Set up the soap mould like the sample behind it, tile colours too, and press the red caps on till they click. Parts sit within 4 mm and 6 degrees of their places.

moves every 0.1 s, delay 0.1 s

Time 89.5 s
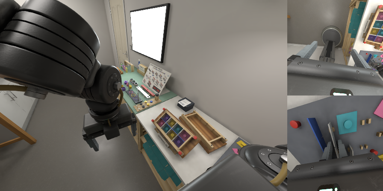C537 R640674288500600500585500552020e652548263 L478577291500600500592500540110e420486270

hold
hold
hold
hold
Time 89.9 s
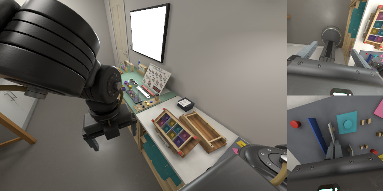C537 R640674288500600500585500552002e652548263 L478577291500600500592500540110e420486270

R500489500
R499477502500499500500e499486486
R496467512500493500500e498482490
R492465525500486500500e498483500
R488468538500481500500e498489515
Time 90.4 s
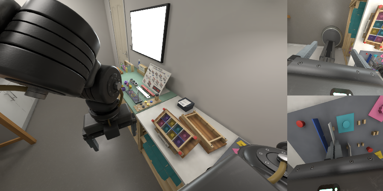C537 R639665291500600501583500556002e651542260 L478577291500600500592500540110e420486270

R485473546499478500500e499496523
R484477551499477500500
R484480552500478500500
R484482553500478500500
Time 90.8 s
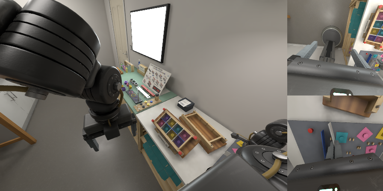C537 R634655308500600500563500577002e651542270 L478577291500600500592500540110e420487270

R484483552500478500500
R483485554500478500500
R483488554500478500500
R483492555500478500500
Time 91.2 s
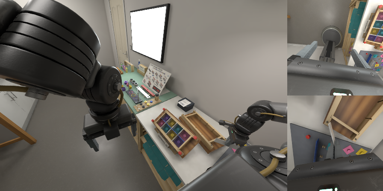C537 R628649329500600500538500592002e649547285 L478577291500600500592500540110e420487270

R483495555500478500500
R483498555501479500500
R483500555501479499500
R483503554501478499500
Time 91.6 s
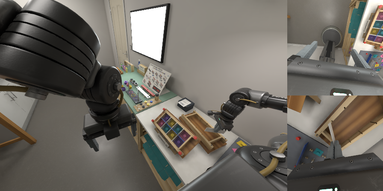C537 R622647350499600500510500599002e643555301 L478577291500600500592500540110e420487270

R483506555500478499500
R484509554500479500500
R484511551501479500500
R487514541501482499500e470513535
